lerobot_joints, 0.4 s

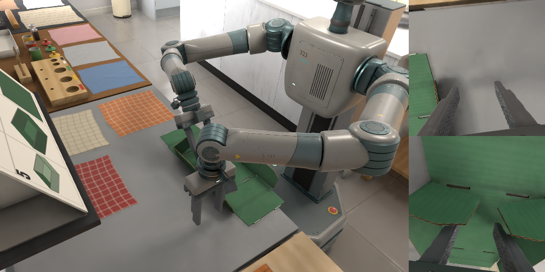R joints 72 40 -72 110 93 -68 -24, 569 -47 807, 0 57 -82, -100 0 0, 60. L joints 98 24 -100 72 99 -85 -43, 729 160 829, 0 -1 -100, 100 0 0, 64. Torso joints 548. Base. Camera 1086 564 1549, -49 -60 -64, -79 61 4
{"right_j1.pos": 72.3, "right_j2.pos": 39.6, "right_j3.pos": -72.1, "right_j4.pos": 109.9, "right_j5.pos": 93.1, "right_j6.pos": -68.2, "right_j7.pos": -24.1, "right_grip.pos": 47, "left_j1.pos": 97.7, "left_j2.pos": 24.1, "left_j3.pos": -100.1, "left_j4.pos": 71.8, "left_j5.pos": 99.0, "left_j6.pos": -85.4, "left_j7.pos": -43.5, "left_grip.pos": 50, "t1.pos": 547.7, "forward.pos": 0.0, "left.pos": 0.0, "turn_left.pos": 0.0}

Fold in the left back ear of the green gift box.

{"right_j1.pos": 71.7, "right_j2.pos": 39.5, "right_j3.pos": -72.4, "right_j4.pos": 109.8, "right_j5.pos": 92.5, "right_j6.pos": -67.7, "right_j7.pos": -24.4, "right_grip.pos": 47, "left_j1.pos": 97.7, "left_j2.pos": 24.1, "left_j3.pos": -100.1, "left_j4.pos": 71.7, "left_j5.pos": 99.0, "left_j6.pos": -85.4, "left_j7.pos": -43.6, "left_grip.pos": 50, "t1.pos": 547.6, "forward.pos": -0.1, "left.pos": 0.1, "turn_left.pos": 0.0}
